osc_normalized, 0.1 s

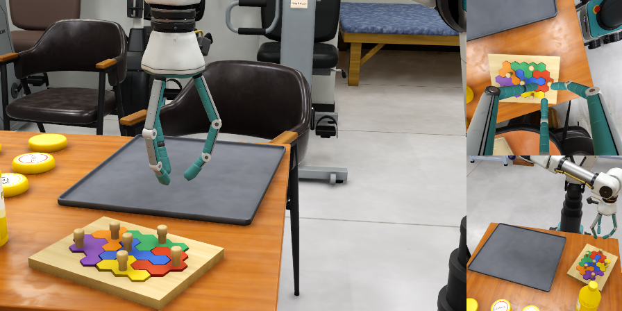R 508 175 153, 1 1 -100, -68 74 0, 30, tips 0 -21 200, 18 11 199, -18 11 200. Camera 291 1029 478, 14 -94 -32, -99 -16 1

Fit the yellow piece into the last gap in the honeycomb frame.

[0.000, 0.000, 0.000, 0.000, 0.000, 0.000, 0.66, 0.000, 0.000, 0.000, 0.000, 0.000, 0.000, 0.000, 0.000, 0.000]
